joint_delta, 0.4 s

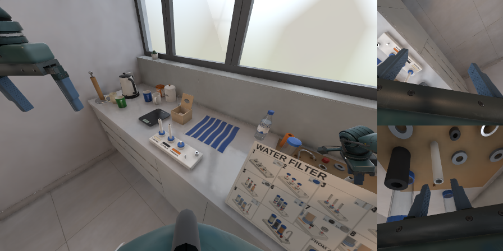R joints 86 74 -112 67 -110 78 -64, 379 -677 129, -22 -45 -86, 90 -43 -1, 38. L joints 143 61 -114 103 -60 108 -138, 379 316 461, 0 0 -100, 0 100 0, 110. Torso joints 465. Base. Camera 115 -1 605, 79 -1 -62, -1 -100 0

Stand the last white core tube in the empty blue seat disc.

R460479495473513459510500 B500500500
